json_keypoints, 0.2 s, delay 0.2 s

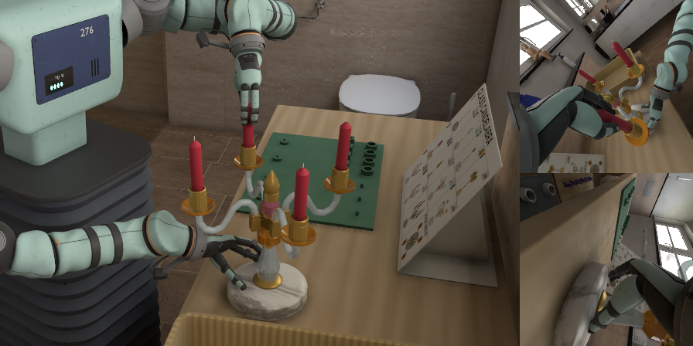R 469 36 36, 80 14 -59, -12 99 8, 78, tips 3 -5 103, 13 87 104, 3 84 106. L 399 120 310, 6 -4 -100, -72 69 -6, 13, tips 12 -26 105, 20 -50 105, 5 -52 105. Base. Camera 1036 -834 818, -47 74 -48, 84 55 2
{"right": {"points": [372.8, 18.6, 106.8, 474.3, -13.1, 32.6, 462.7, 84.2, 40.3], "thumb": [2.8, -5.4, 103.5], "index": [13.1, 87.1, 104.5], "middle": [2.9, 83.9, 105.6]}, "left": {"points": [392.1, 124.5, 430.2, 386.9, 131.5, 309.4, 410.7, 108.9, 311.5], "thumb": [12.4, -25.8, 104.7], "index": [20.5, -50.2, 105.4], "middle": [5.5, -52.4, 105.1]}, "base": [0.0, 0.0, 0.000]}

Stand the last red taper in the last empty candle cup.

{"right": {"points": [374.4, 18.2, 100.8, 475.0, -12.7, 26.2, 464.3, 81.1, 32.9], "thumb": [12.9, -3.4, 105.3], "index": [18.0, 82.9, 106.1], "middle": [3.1, 84.1, 105.6]}, "left": {"points": [393.3, 124.6, 429.7, 382.8, 136.5, 308.5, 416.8, 104.1, 311.5], "thumb": [12.3, -18.2, 104.7], "index": [20.5, -59.1, 105.4], "middle": [5.4, -59.6, 105.2]}, "base": [0.1, -0.1, 0.000]}
